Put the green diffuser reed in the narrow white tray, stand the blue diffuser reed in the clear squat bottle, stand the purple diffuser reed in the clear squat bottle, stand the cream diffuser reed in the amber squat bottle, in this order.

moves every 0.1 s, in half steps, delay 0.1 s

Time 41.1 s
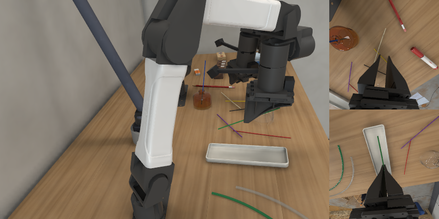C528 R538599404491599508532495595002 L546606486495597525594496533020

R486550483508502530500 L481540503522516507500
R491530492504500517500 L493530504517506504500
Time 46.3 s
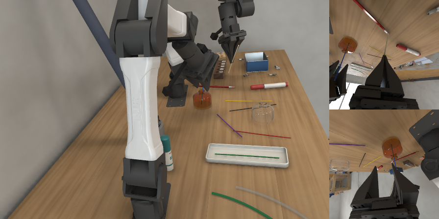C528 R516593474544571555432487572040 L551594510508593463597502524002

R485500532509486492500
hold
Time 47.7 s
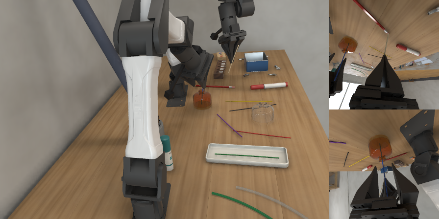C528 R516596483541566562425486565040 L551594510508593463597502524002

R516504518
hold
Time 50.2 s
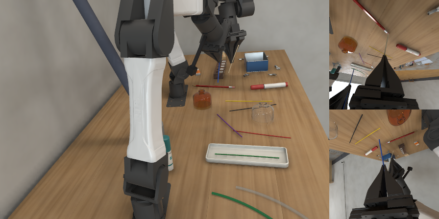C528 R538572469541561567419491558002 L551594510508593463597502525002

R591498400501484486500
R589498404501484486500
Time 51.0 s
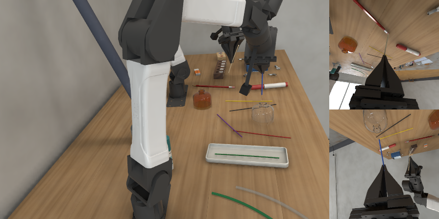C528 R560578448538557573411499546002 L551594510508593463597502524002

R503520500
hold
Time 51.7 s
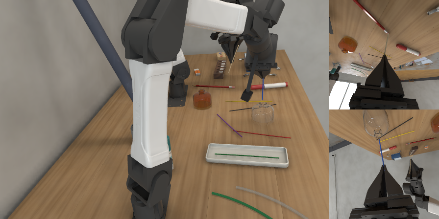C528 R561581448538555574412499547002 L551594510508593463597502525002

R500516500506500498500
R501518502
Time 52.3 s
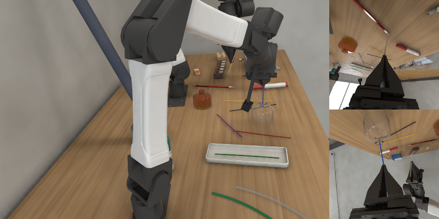C528 R561587448539553575411499547002 L551594510508593463597502525002

R497558505
R500548503
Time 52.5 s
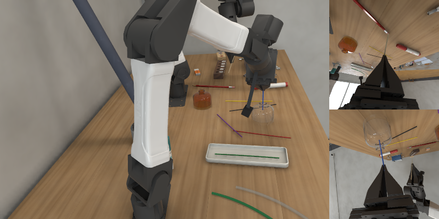C528 R561593449539553576411499546002 L551594510508593463597502525002

R500536500498500501500
hold
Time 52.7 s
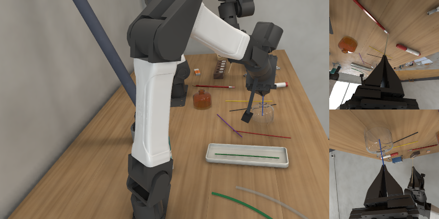C528 R561595449538553575411498546002 L551594510508593463597502525002

R500512500
hold
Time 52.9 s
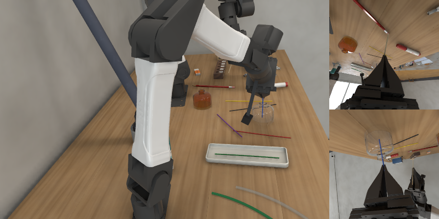C528 R561596449538553575411498546002 L551594510508593463597502525002

hold
R500508500498500501522
hold
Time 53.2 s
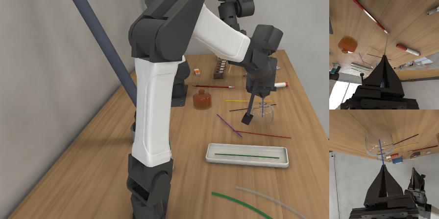C528 R561596449539553575411498546002 L551594510508593463597502525002

hold
hold
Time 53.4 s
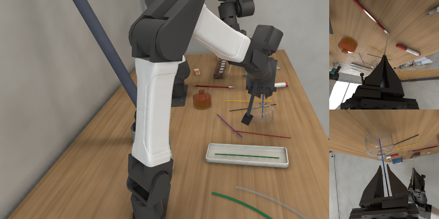C528 R561597449538554575411498546024 L551594510508593463597502525002

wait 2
R494492487500500500500
R486476472
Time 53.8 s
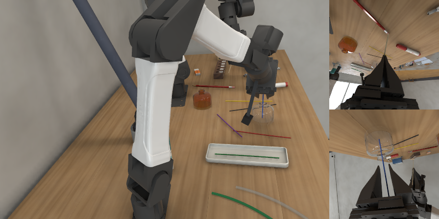C528 R561597449538554575411498547024 L551594510508593463597502525002

R473458457494496500500
R468446451487490501500
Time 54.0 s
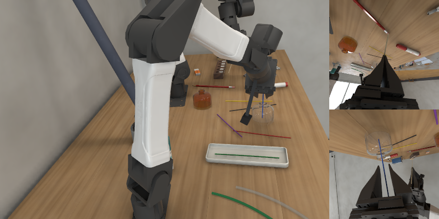C528 R560595447538554575411498546024 L551594510508593463597502525002

R463446463473482508500
R459448483459474514497
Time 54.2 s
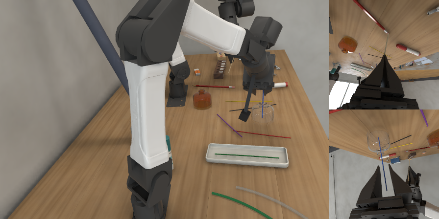C528 R557590443535558574410500543024 L551594510508593463597502525002

R461440492452470515500
R456440496450466512500
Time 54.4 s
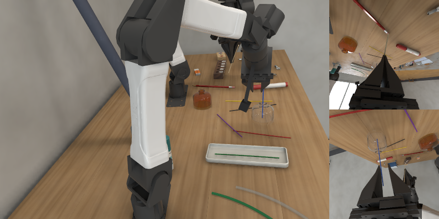C528 R554586441527568568407500536021 L551594510508593463597502524002

R454452495447466509500 L500498500
R454474493444466509500
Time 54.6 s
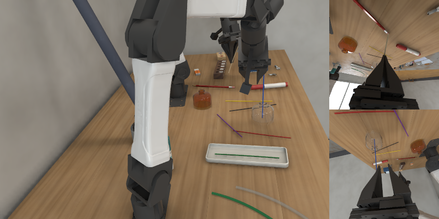C528 R550581441518578560404502526021 L551594510508593463597502525002

R457502493444468506500
R459528493444468503500
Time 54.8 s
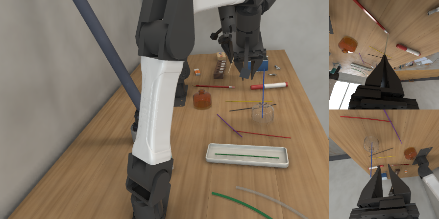C528 R546578441511587548401503516021 L551594510508593463597502525002

R461556492445468500500
R461576492445466498500
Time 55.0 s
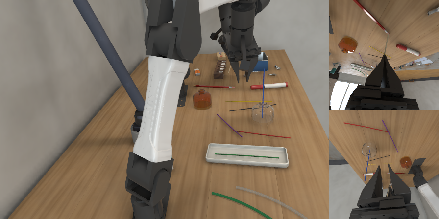C528 R542583440505595530400504504021 L551594510508593463597502525002

R462590493445466495500
R463594497447468491500
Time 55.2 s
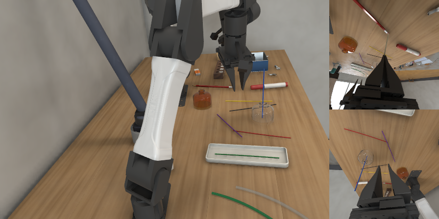C528 R539590439504599515400505493021 L551594510508593463597502525002

R466596498448472489500
R472594498451478489500
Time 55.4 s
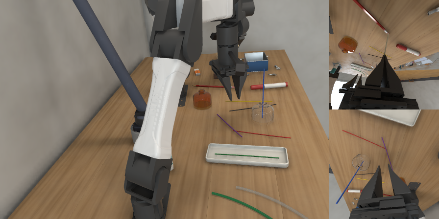C528 R536598439507600500402506483021 L551594510508593463597502525002

R483576499460488490500
R493556498471494491500
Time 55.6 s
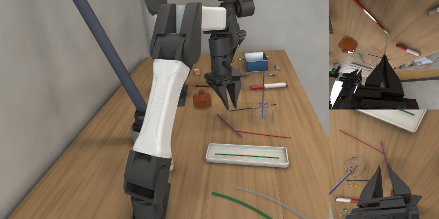C528 R534604440509599490403507479021 L551594510508593463597502525002

R497530500
hold
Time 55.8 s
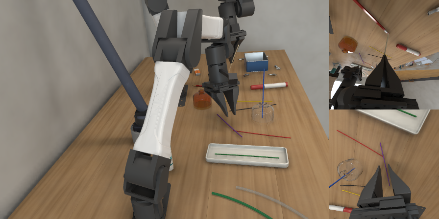C528 R534609439512598482403508477021 L551594510508593463597502525002

R500504500
hold
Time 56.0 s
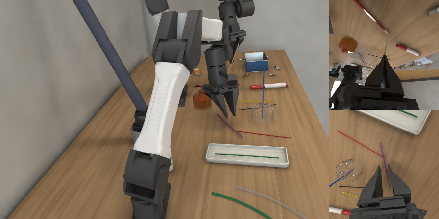C528 R534609439512598482403508477021 L551594510508593463597502525002

hold
R500514500493500498500
R501526502490500498500
R501540502486500496500
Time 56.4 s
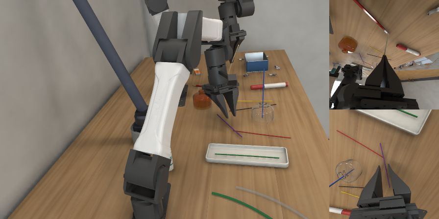C528 R534609439513597481403508477021 L551594510508593463597502525002

R501546502486500496500
R501542502488500495500
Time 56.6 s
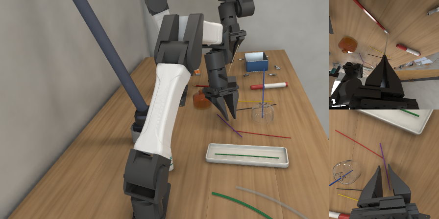C528 R534612439513596477403508476021 L551594510508593463597502525002

R501536502
R501528502495500497500
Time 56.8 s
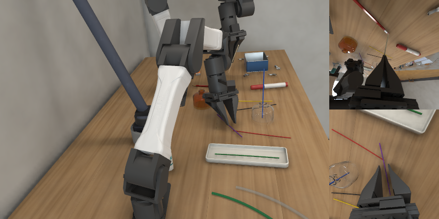C528 R534616439514595473403508476021 L551594510508593463597502525002

R500524500
hold
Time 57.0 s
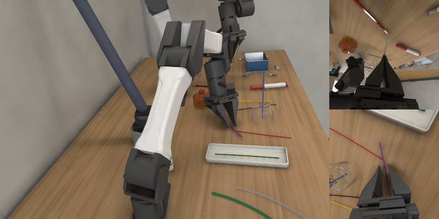C528 R534618439515595472403508476021 L551594510508593463597502525002

R499516498497500500479
hold
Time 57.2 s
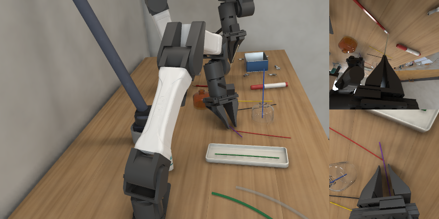C528 R534619439516595471403509476021 L551594510508593463597502525002

hold
hold
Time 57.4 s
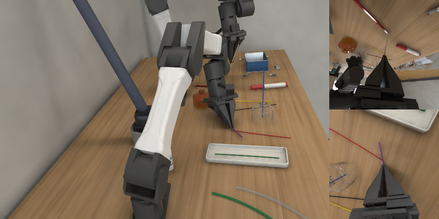C528 R534619439515594471403508476002 L551594510508593463597502525002

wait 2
R501494502507500502500
R503470503515500505500
